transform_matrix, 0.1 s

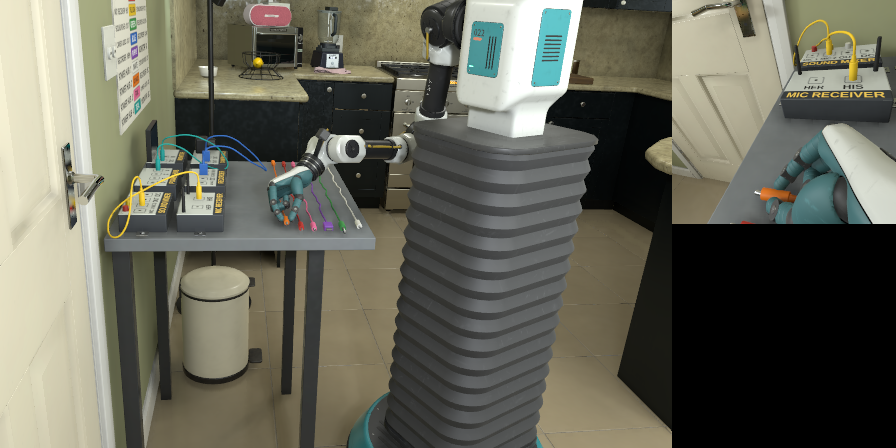R 415 -220 872, 32 66 -68, 90 -44 0, 1, tips 16 35 124, 16 58 125, 7 44 66, -10 42 58, -22 41 53. Base. Camera 1085 909 1338, -55 -76 -34, -82 57 6
matrix: 0.303 0.897 0.324 0.415 0.610 -0.443 0.657 -0.220 0.732 -0.001 -0.681 0.872; gripper: 0.001; thumb: 0.016 0.035 0.124; index: 0.016 0.058 0.125; middle: 0.007 0.044 0.066; ring: -0.010 0.042 0.058; little: -0.022 0.041 0.053
base: 0.000 0.000 0.000

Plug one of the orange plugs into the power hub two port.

matrix: 0.302 0.896 0.324 0.415 0.610 -0.443 0.656 -0.220 0.732 0.000 -0.681 0.865; gripper: 0.000; thumb: 0.016 0.040 0.123; index: 0.016 0.053 0.124; middle: 0.007 0.045 0.065; ring: -0.010 0.041 0.057; little: -0.021 0.041 0.053
